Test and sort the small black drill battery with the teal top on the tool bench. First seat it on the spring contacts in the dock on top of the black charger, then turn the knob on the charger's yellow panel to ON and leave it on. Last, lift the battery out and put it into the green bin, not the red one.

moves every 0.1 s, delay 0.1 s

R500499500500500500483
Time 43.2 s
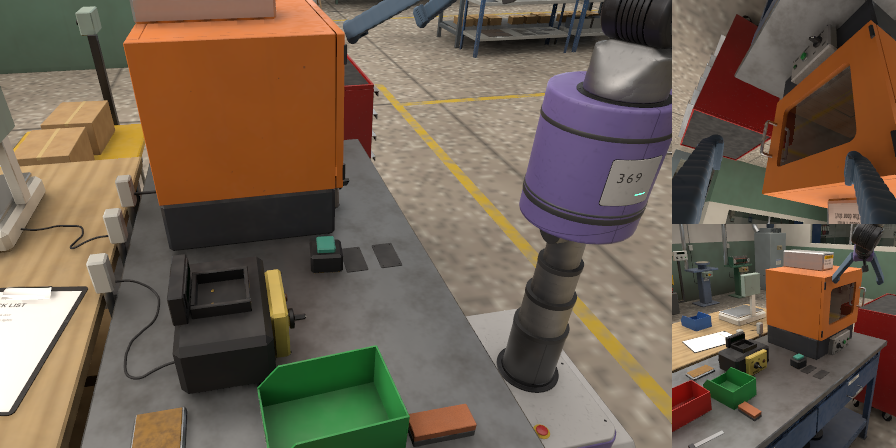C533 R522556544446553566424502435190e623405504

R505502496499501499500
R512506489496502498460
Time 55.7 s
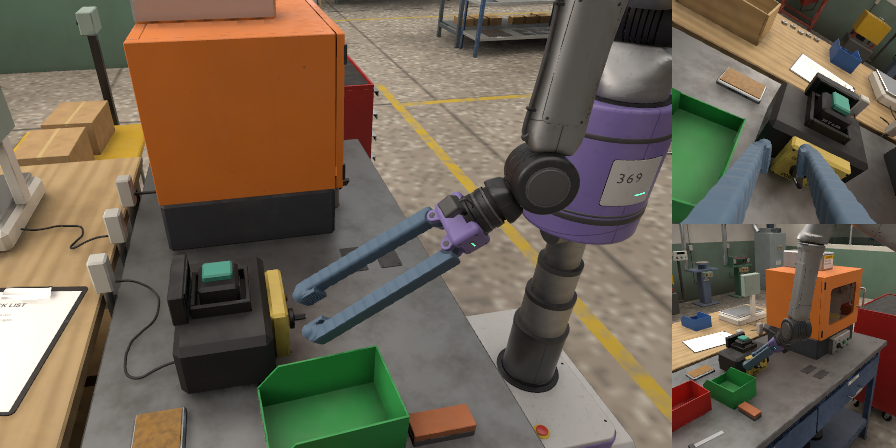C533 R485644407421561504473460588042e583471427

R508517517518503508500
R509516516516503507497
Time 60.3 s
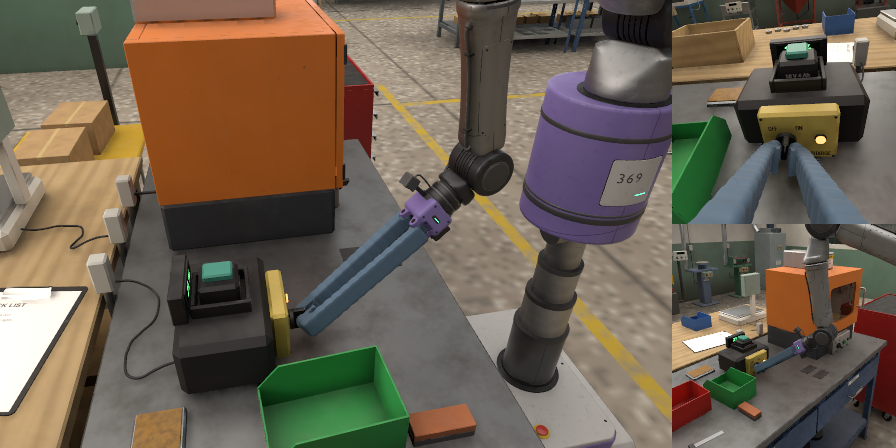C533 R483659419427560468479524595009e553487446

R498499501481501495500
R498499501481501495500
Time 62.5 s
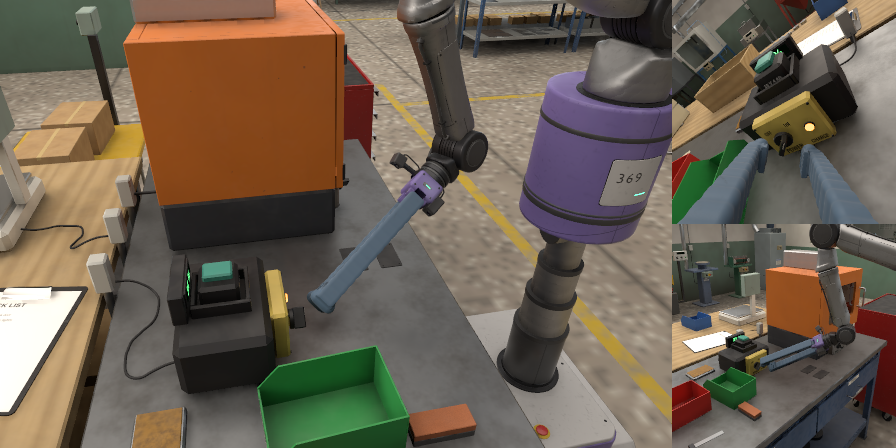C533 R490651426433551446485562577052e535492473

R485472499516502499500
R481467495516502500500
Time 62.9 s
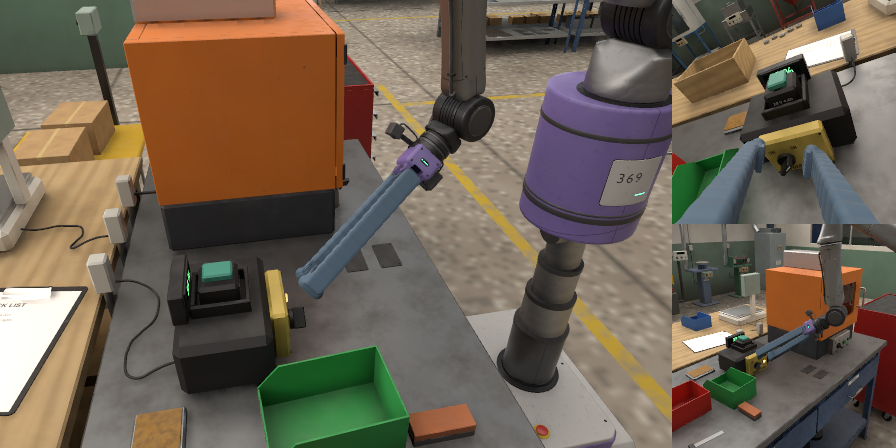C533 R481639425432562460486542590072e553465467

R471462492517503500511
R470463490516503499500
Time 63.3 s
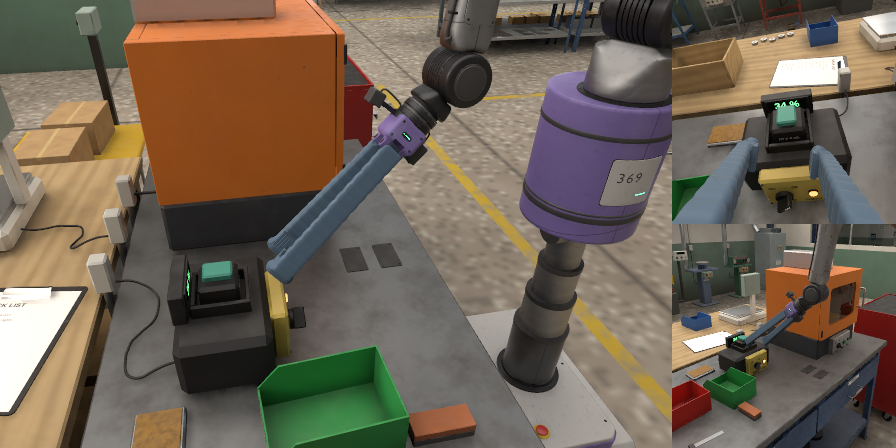C533 R470625422431569476488523597088e566450465

R474475494511499499509
R476483497509498498500
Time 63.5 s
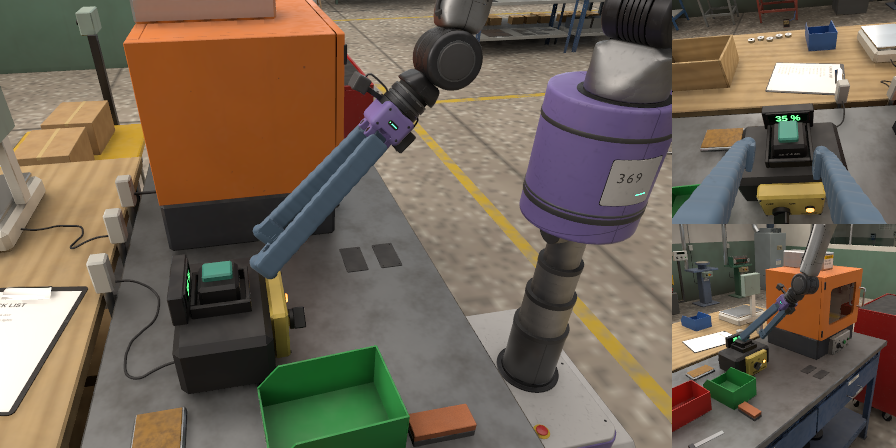C533 R465620420432571482488514598098e571446465

R478490498508497497500
R481496499507496497500
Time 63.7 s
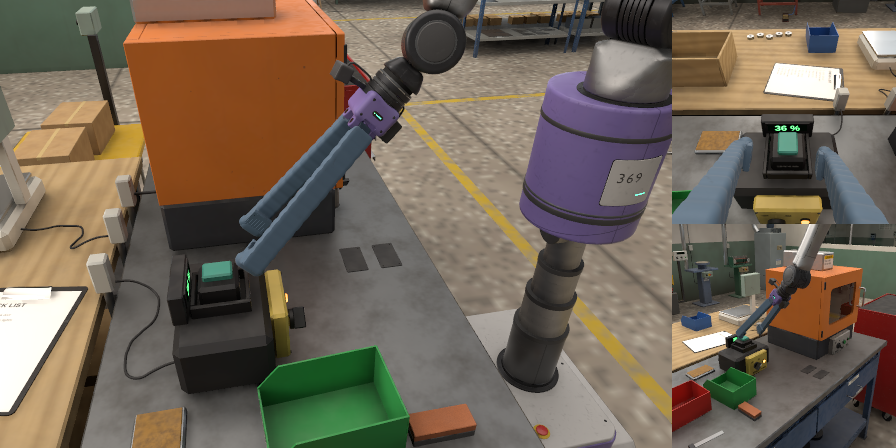C533 R460617419434574485487508599102e572444466

R484501500506495497500
R488504501505495497500
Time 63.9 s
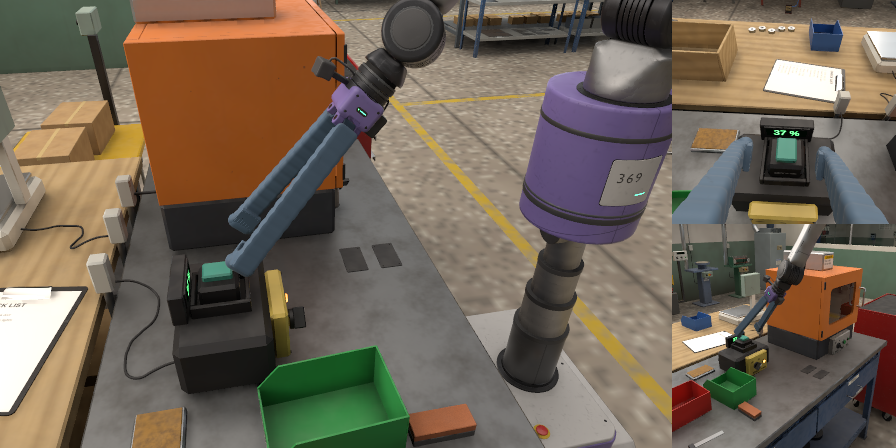C533 R456616419437577487484503599102e572444467

R491504502503497498500
R495501501501498500500
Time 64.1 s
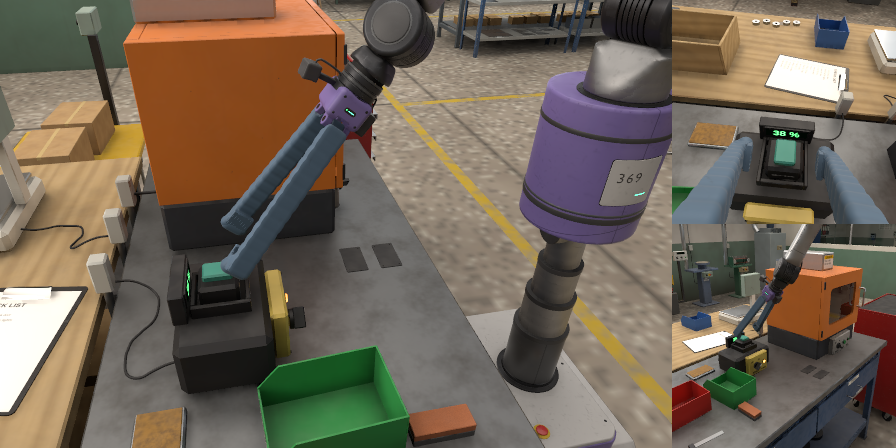C533 R453618419439579488480500598102e570446467

hold
R500499501
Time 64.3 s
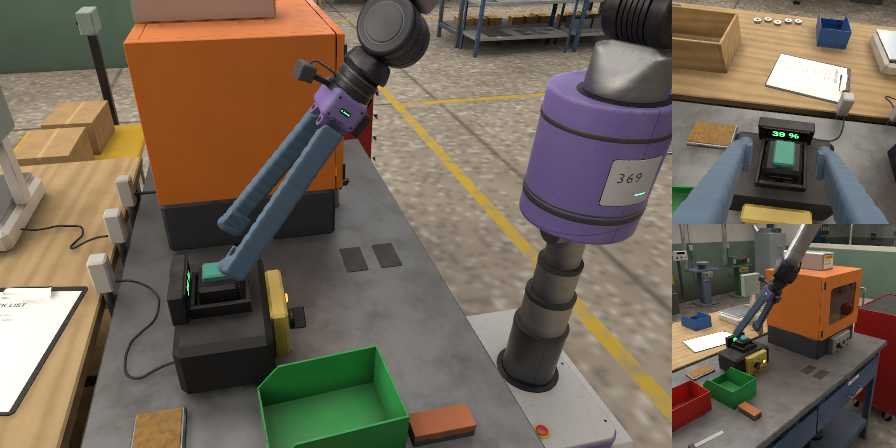C533 R453618419440579487479500598102e569446468

R500499501500500500500
R500499500
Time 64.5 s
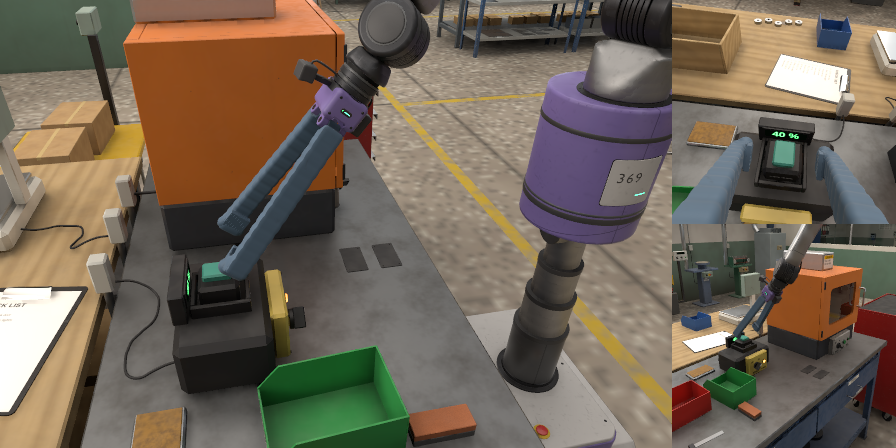C533 R453618419439579487479500598102e569446468

hold
R500499500
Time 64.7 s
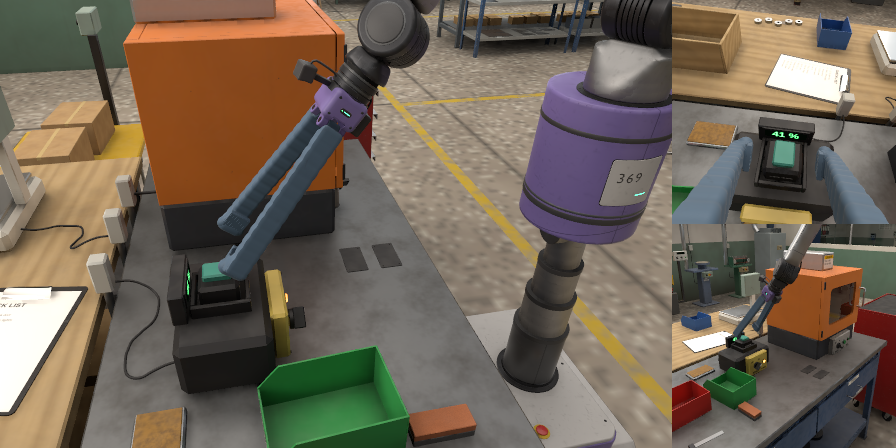C533 R453618419439579487479500598102e569446468

R497503500500500500497
R492509499500500500497
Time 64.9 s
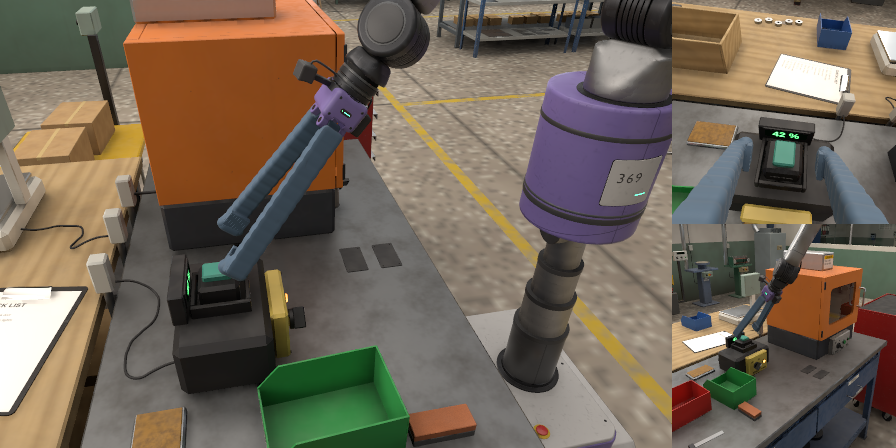C533 R452618419439579487479500598102e569446468

R487516498500500500495
R483520497
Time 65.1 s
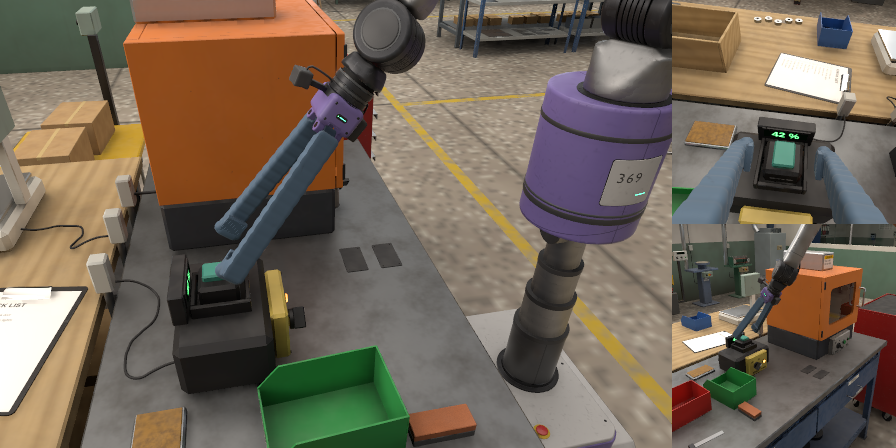C533 R450621419440579488479500598096e567448467

R484520496500500500500
R486516497
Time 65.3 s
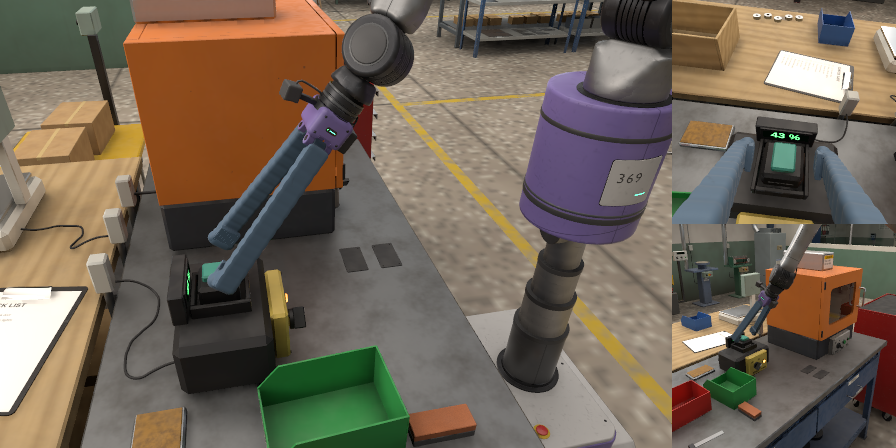C533 R447626418440579488479499598096e564453466

R489512498
R492507498
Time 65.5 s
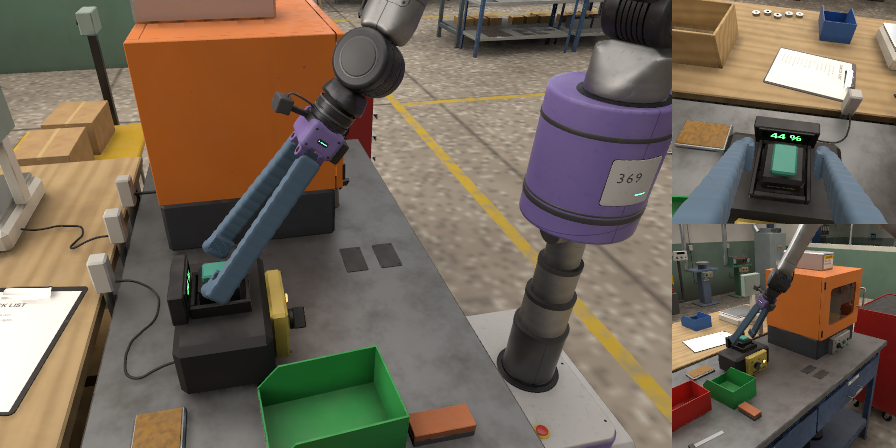C533 R444630418440579488479499598096e561457465

R495504499500500500460
R497501500500500500460
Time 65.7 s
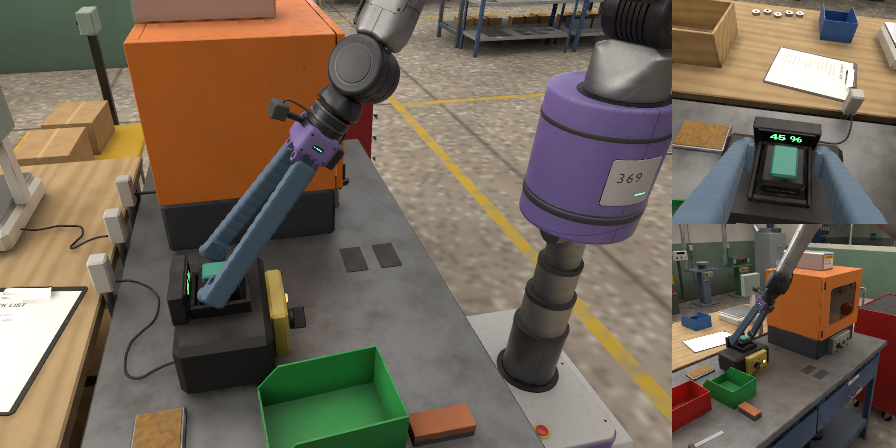C533 R443632417440579488479499598096e559459464

R498499500499500500460
R499499500499500501460
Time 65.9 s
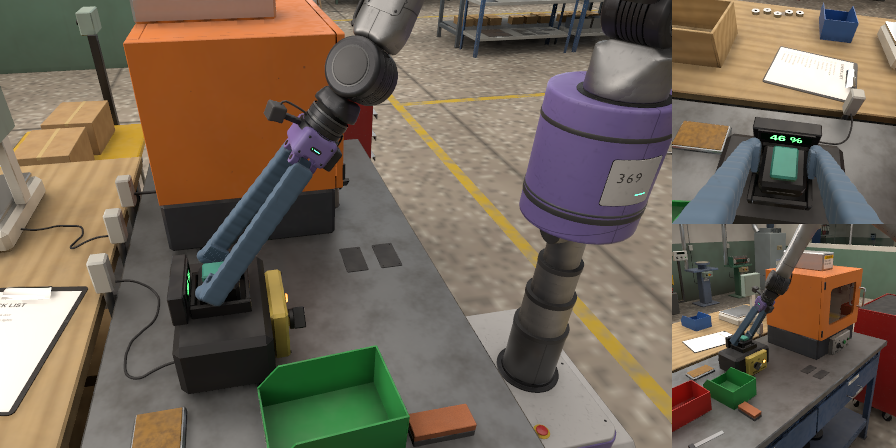C533 R442632417440579488479499598071e559460464

R500499500500500501490
R500499500500500500490
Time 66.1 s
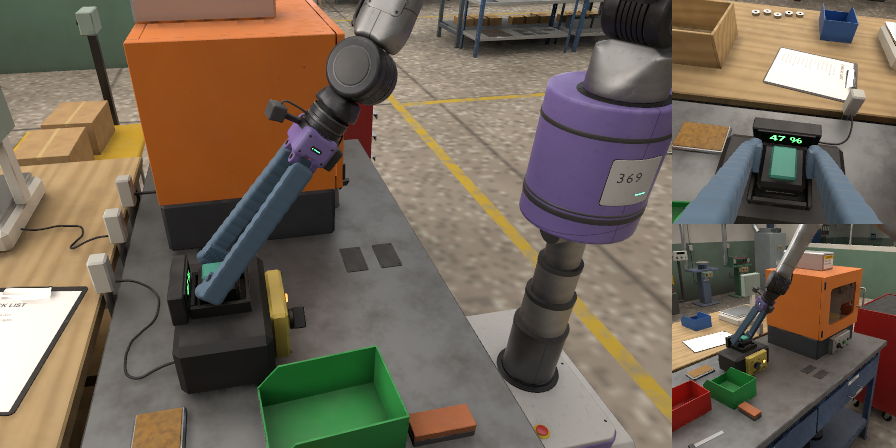C533 R442632417440579488479499598071e559460464

R499499500500500500490
hold
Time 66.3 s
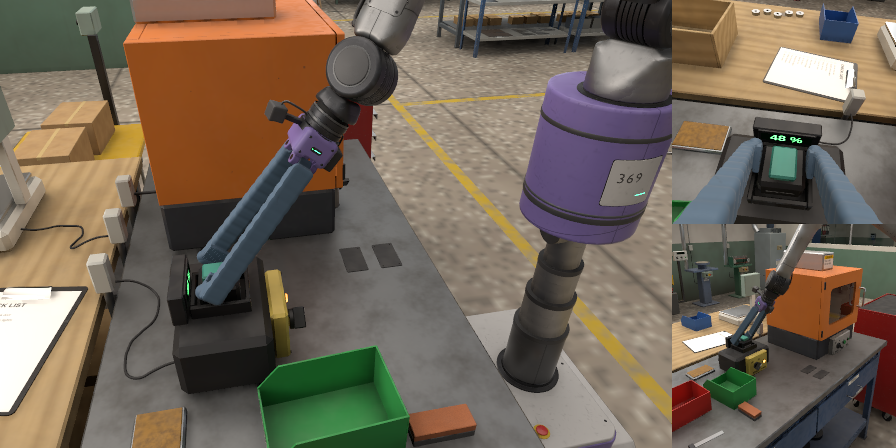C533 R442632417440579488479499598071e558460464

hold
R500486500
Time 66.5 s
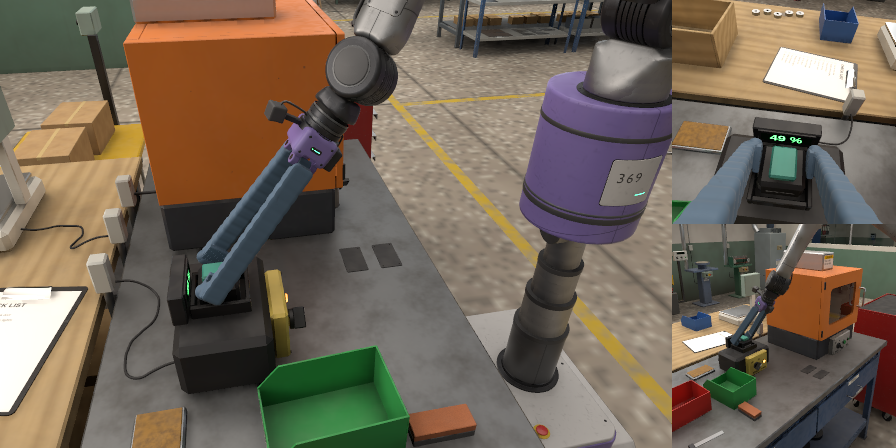C533 R442632417440579488479499598071e558460464

R500474500500499500500
R504467500501493499500
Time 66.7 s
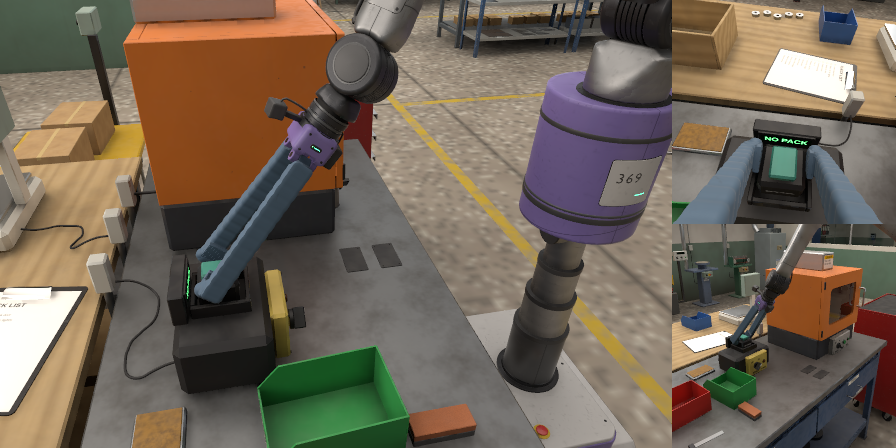C533 R442629417440579488479499598071e559459464

R509468498501486498500
R513475490501482497500
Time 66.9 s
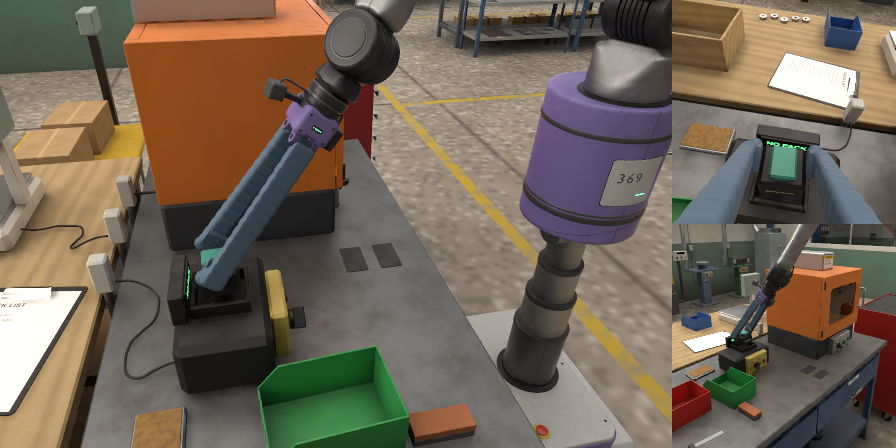C533 R443623417441580485473499596071e561454467

R520484481502481496500
R525492472502481497500
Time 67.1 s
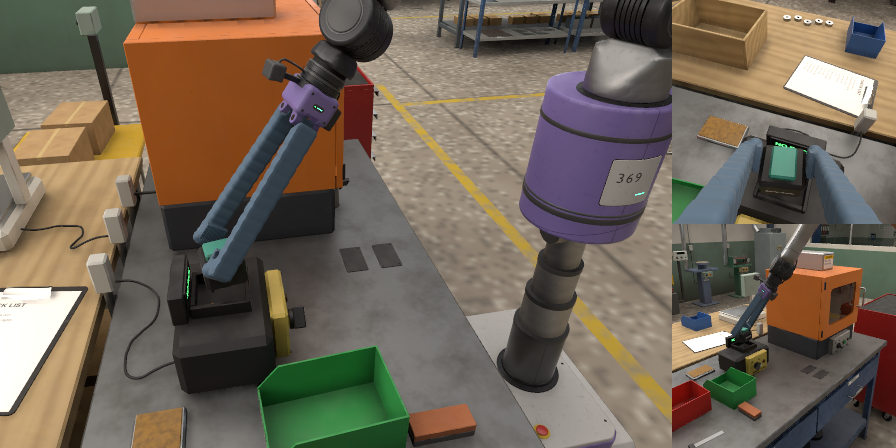C533 R447619414446581477459499591071e563450472

R527496466502481498500
R529498467501480498500
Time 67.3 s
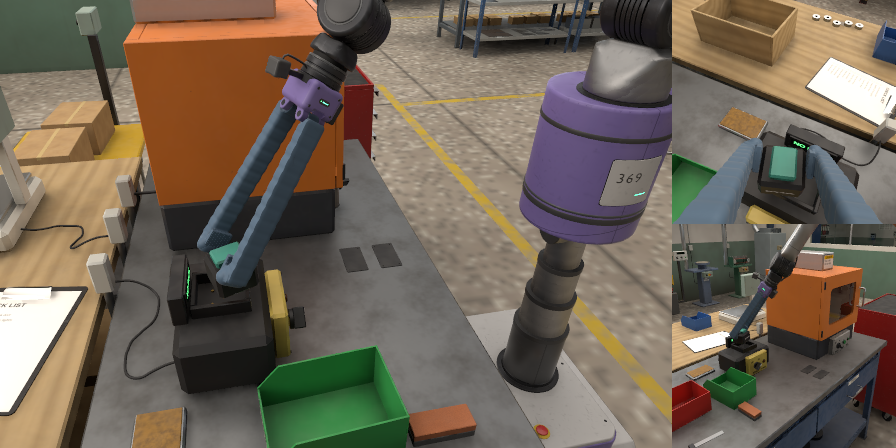C533 R452618407452583471447498585071e564448473

R529497468500480498500
R528497469499480498500
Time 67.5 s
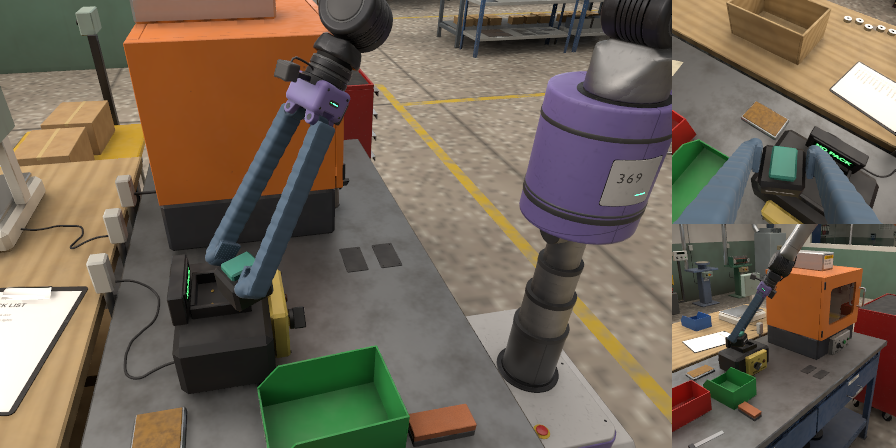C533 R460618398459584464433499574071e564448472

R530498470499480499500
R532500467498480499500
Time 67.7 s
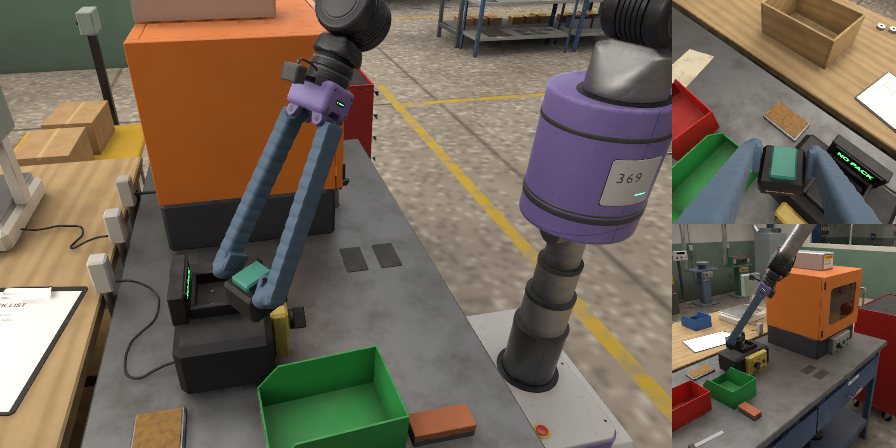C533 R464618394464584460425500566071e564448472

R534502466498480499500
R534504467498480499500
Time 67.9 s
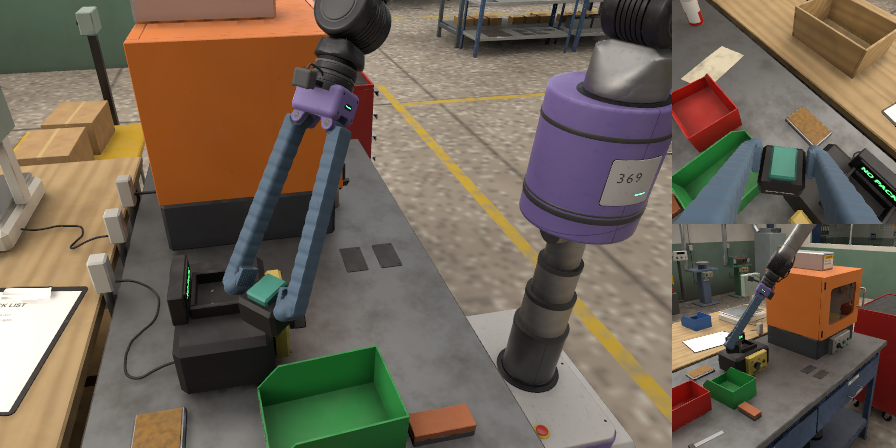C533 R471619386471584454416501554071e564449472

R534505468498481500500
R531507472498481501500
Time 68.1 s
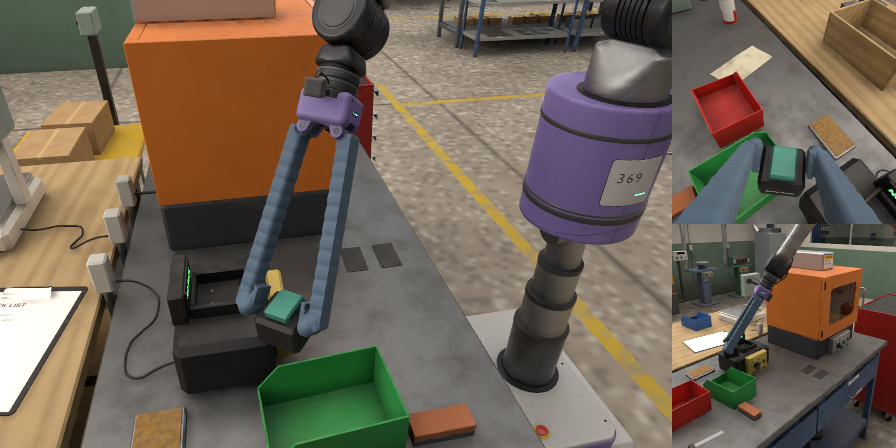C533 R478621379478583449409502541071e563450470

R528509476498480501500
R523510482497480500500
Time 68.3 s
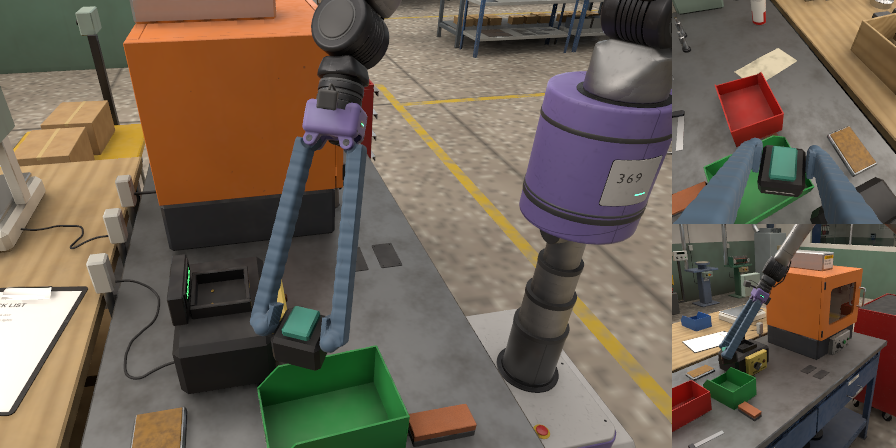C533 R486624371487583445403501524071e561455467

R518513487496481501500
R513513491496484501500
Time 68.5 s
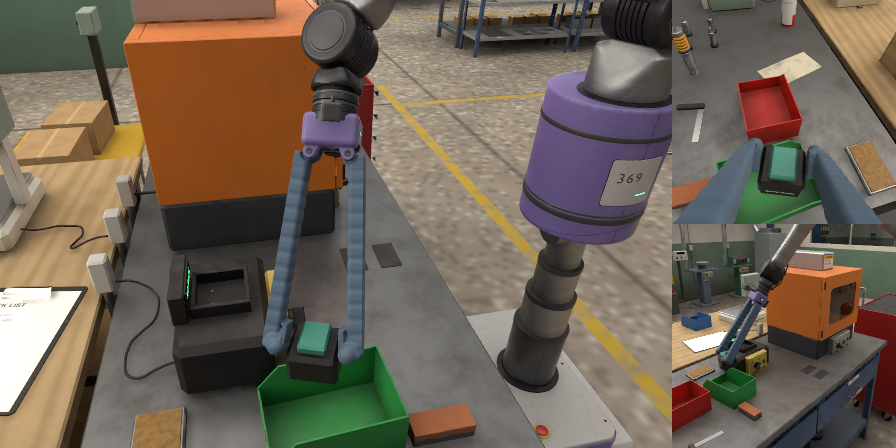C533 R490626369494582443401502513071e559457467

R510512494497488501500
R507508497499491501500
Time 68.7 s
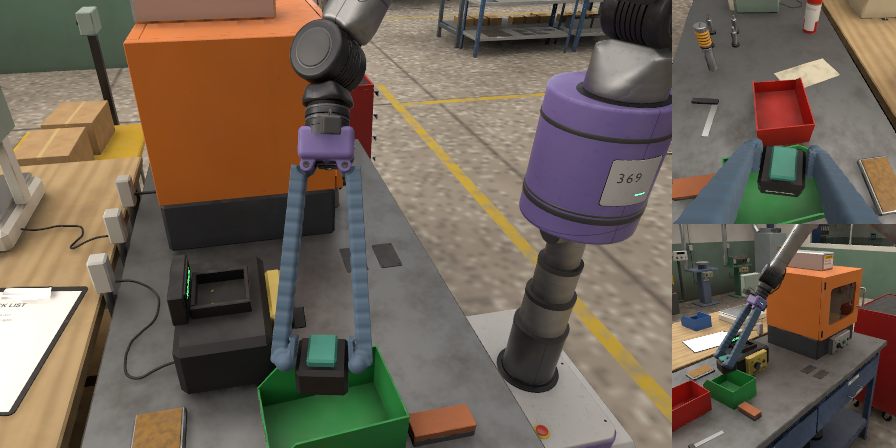C533 R492629367500580440400501502071e555462467

R505505499499494501500
hold
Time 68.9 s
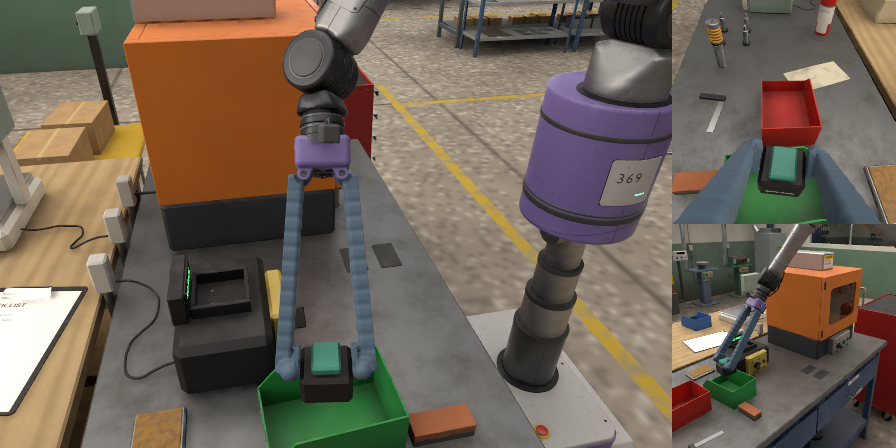C533 R494632366503579439400500495071e552466466

R500498501500500501500
hold
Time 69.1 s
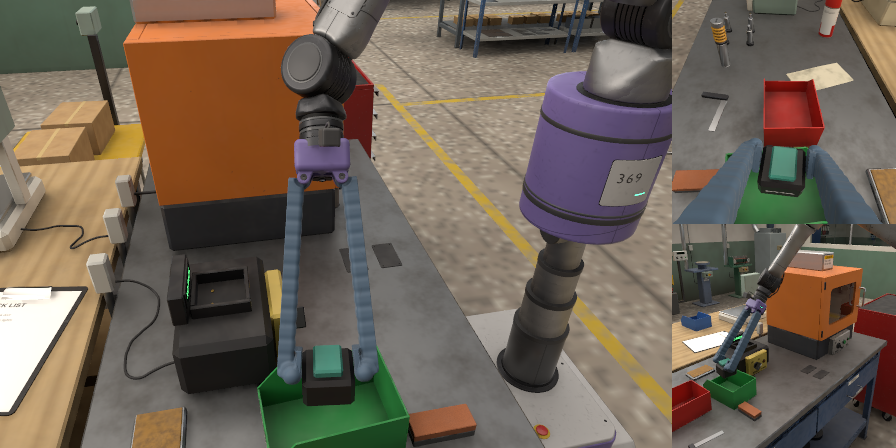C533 R494632366503579439400500495071e552467466

hold
R501509501
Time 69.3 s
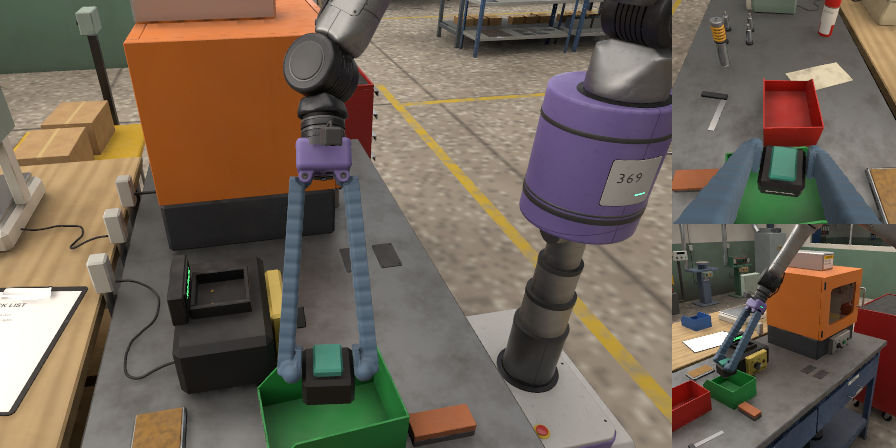C533 R494632366503579439400499495071e552466466

R501522502
R501532501
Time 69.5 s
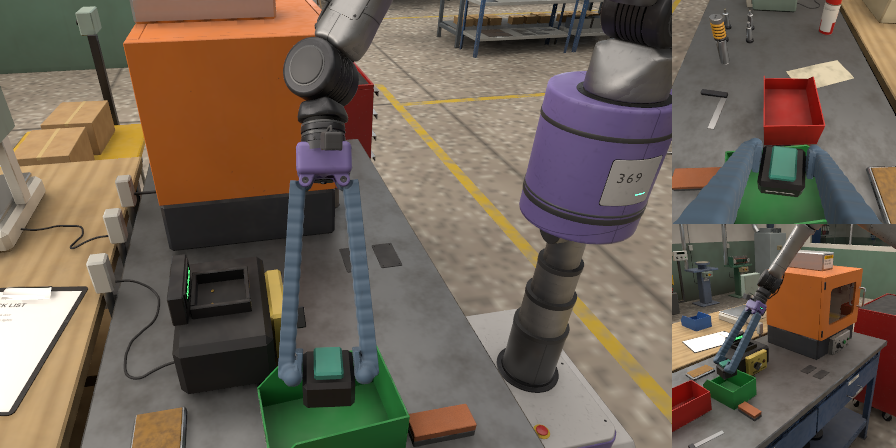C533 R494637366503579439400499495071e551469465

R501536502
R500534502
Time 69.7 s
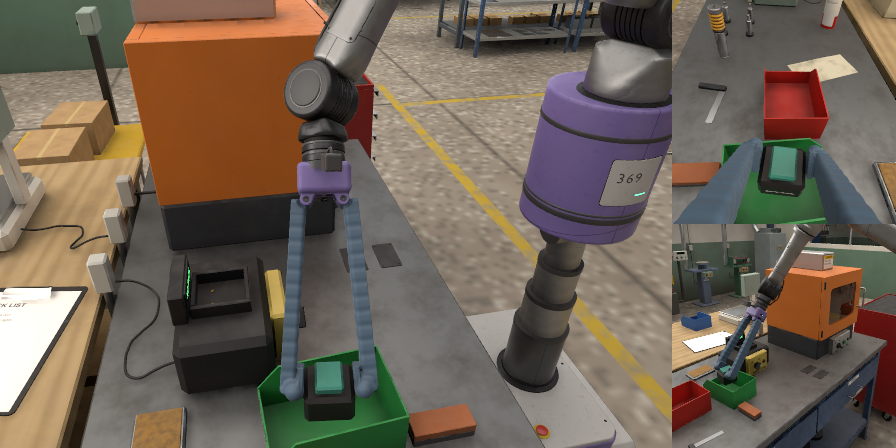C533 R494646366503579439400500495071e548475463

R500530502
R501524502501500500500
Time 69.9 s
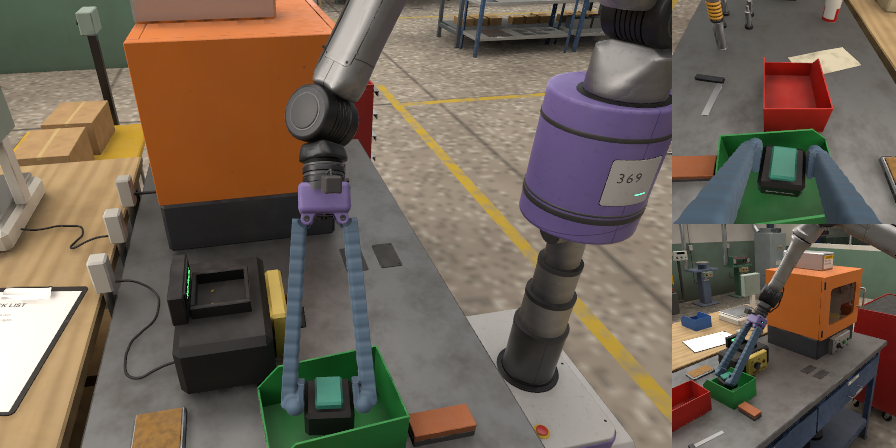C533 R494651366503579439400500495071e547478463

R501518502
R501511502
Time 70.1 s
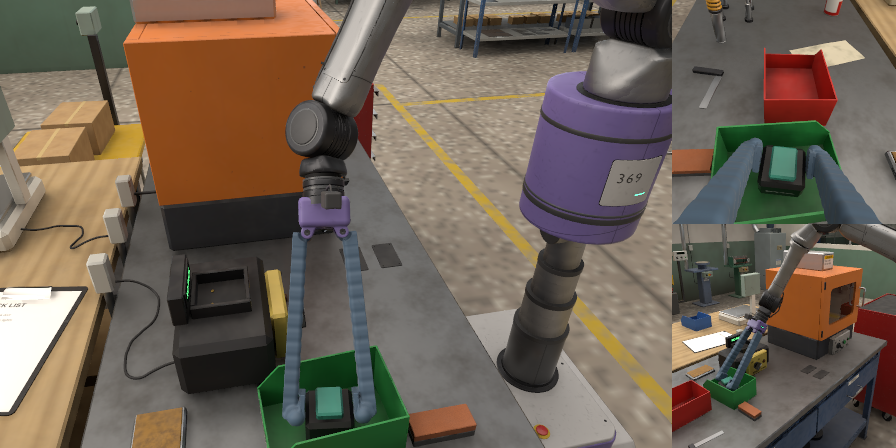C533 R494657366503579439400500495071e545483462

R501505502
R501501501
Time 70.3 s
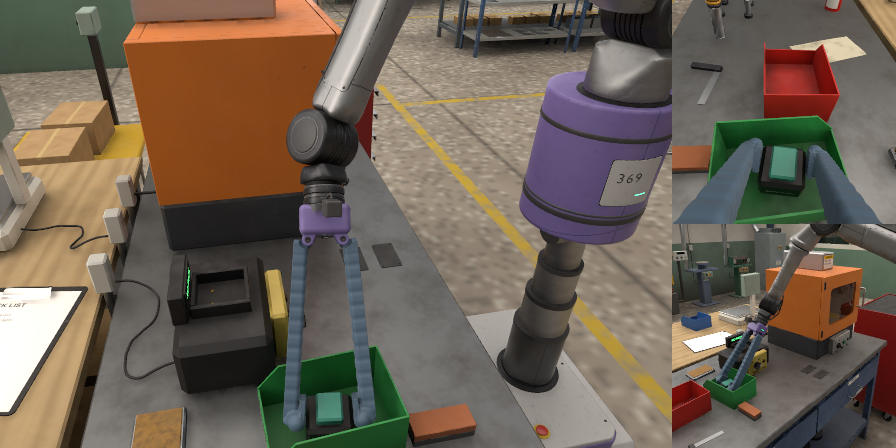C533 R494659366503579439400500495071e544485461

hold
hold
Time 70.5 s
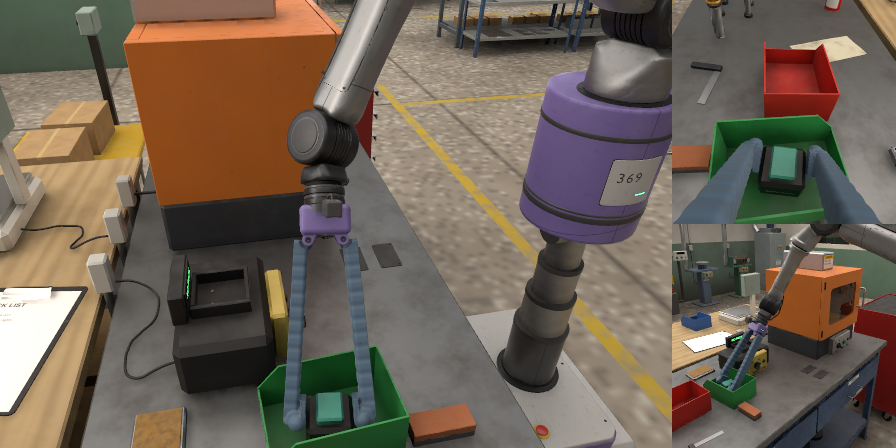C533 R494659367503579439400500495071e544485461

R501501500500500500516
hold
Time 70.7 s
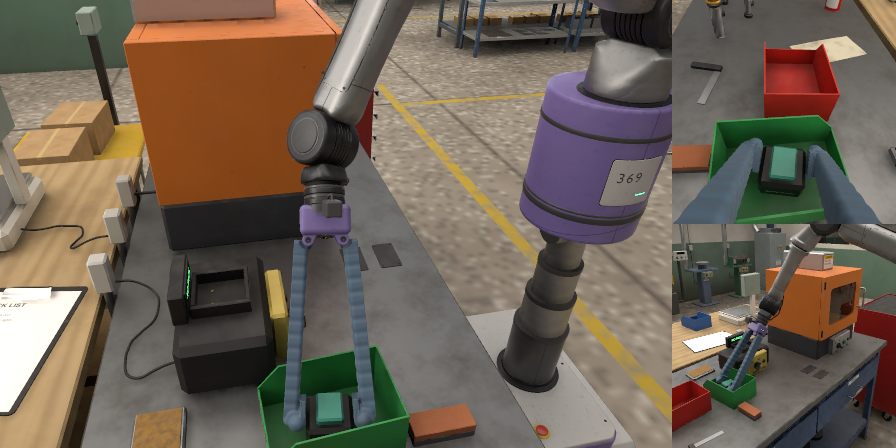C533 R494659367503579439400500495071e544485461

R501500500
R500496501
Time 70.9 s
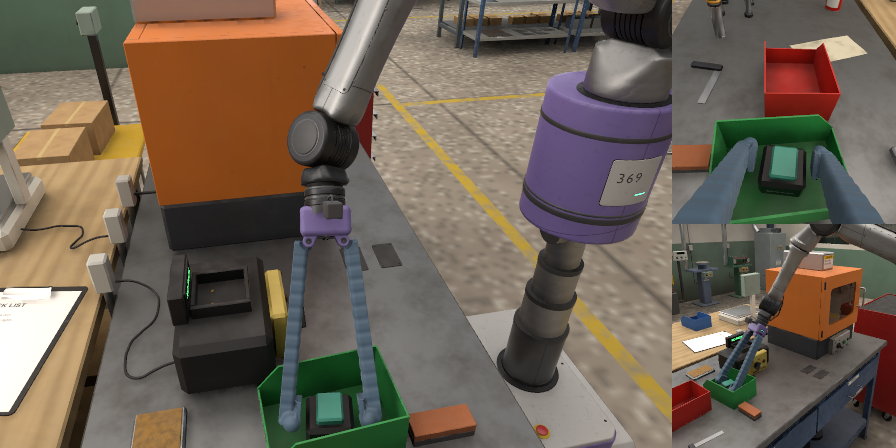C533 R495660366503579439400500495087e544485461

R500488504
R499480508
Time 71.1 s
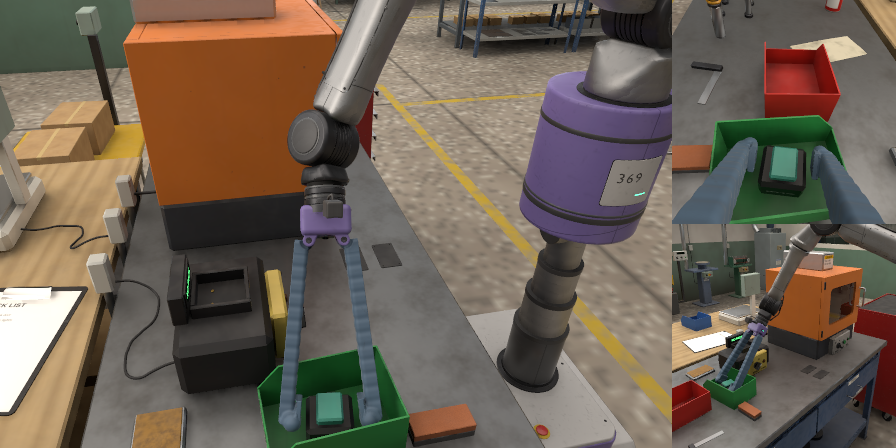C533 R495659367503579439400500495087e544485461

R500469512
R500461515500499500505
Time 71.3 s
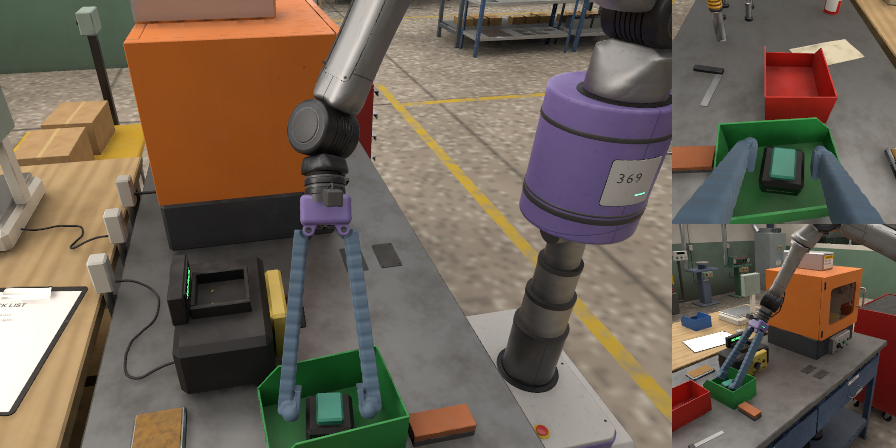C533 R494654369503579439400500495087e545482463

R499457519
R499458523501500499508
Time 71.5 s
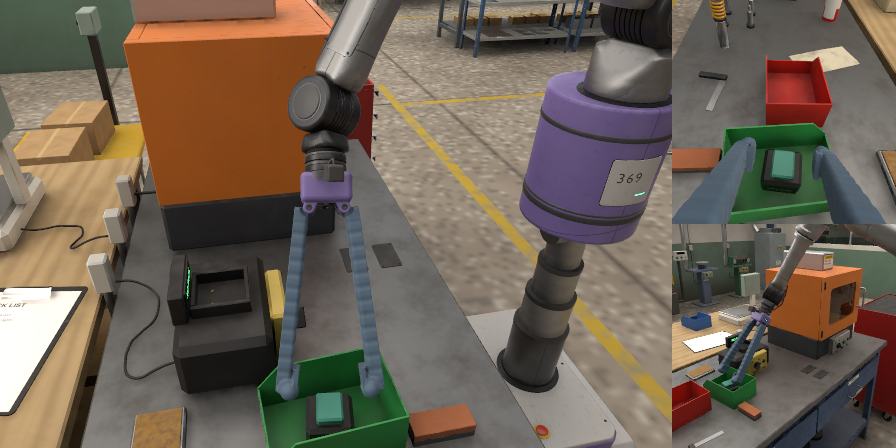C533 R494645372503579439400499494092e547475466

R499460524
R499464524500499499505
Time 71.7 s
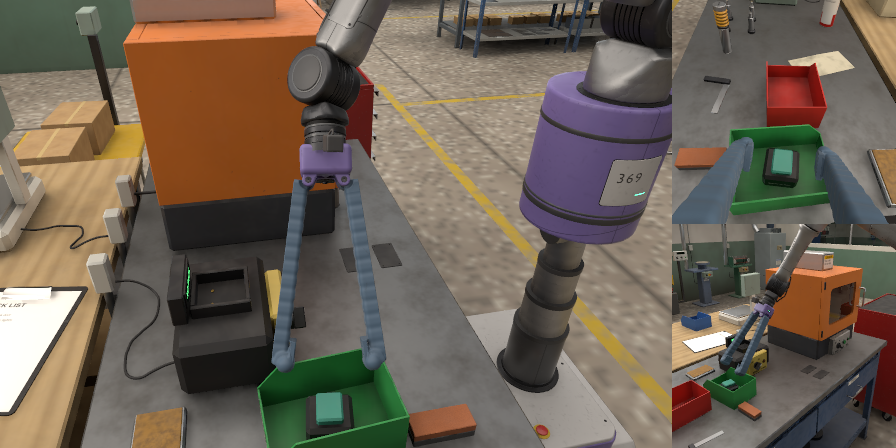C533 R494634378502579439400499495100e550464472

R499471522
R499477518
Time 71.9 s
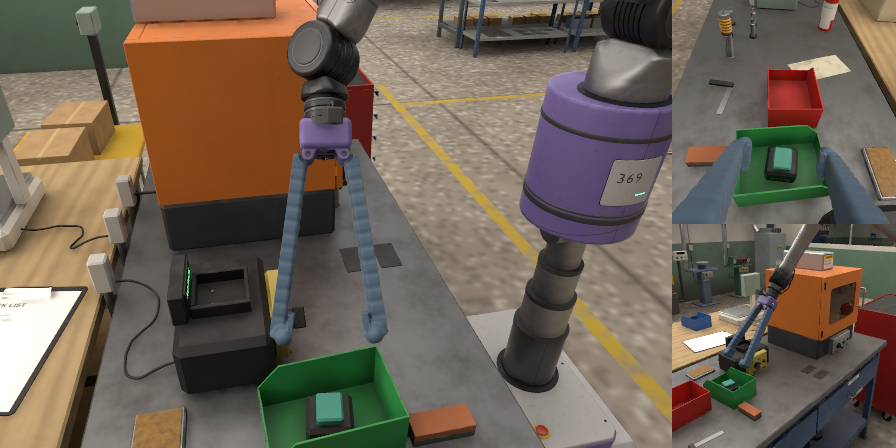C533 R494629382502579439400499495105e551461475

R500483511
R500489507
